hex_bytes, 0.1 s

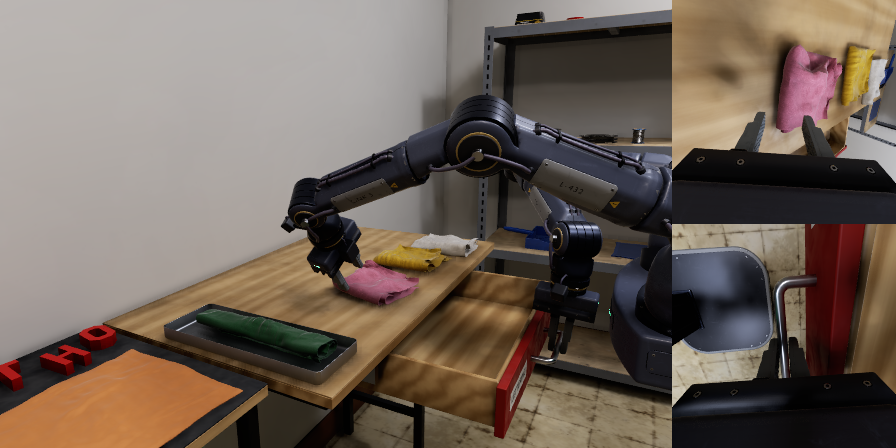R 432 488 918, -7 100 4, -86 -8 51, 12. L 19 343 974, 31 78 54, 53 -62 58, 47. Base. Camera 1219, -1 24 97, 100 3 0

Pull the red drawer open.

8047C97FE86780580AFF5800800800800800800923800800800
